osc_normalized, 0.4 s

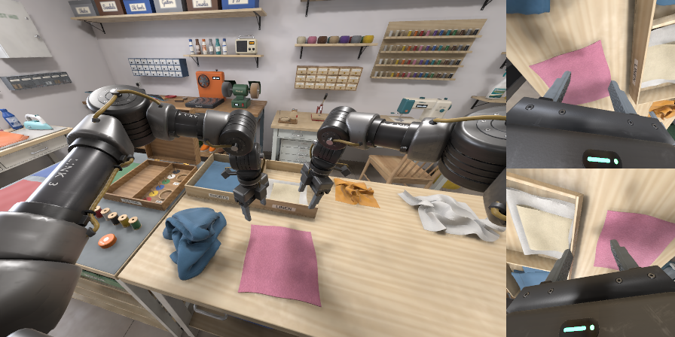R 612 -66 1019, 4 13 -99, -89 -45 -10, 70. L 515 100 1019, 5 -12 -99, 89 -44 10, 70. Base. Camera 137 20 1451, 80 19 -57, 23 -97 0

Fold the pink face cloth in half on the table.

[-0.059, 0.053, -0.040, -0.170, 0.031, 0.402, -0.41, -0.409, 0.020, -0.043, 0.159, 0.037, -0.395, -0.41, 0.000, 0.000, 0.000]
